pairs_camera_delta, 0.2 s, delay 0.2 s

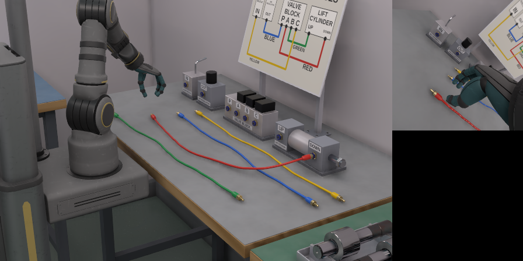R -147 -122 2042, 1 92 38, 94 -14 31, 27, tips 13 20 104, 20 59 105, 5 60 105. Base. Camera 1617, -1 -92 -38

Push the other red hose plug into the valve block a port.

position x=+7 y=+58 z=+21 rotation rx=-0.1 ry=+0.5 rz=+0.2 thumb thumb_x=+0 thumb_y=+0 thumb_z=+0 index index_x=+0 index_y=+0 index_z=+0 middle middle_x=+0 middle_y=+0 middle_z=+0
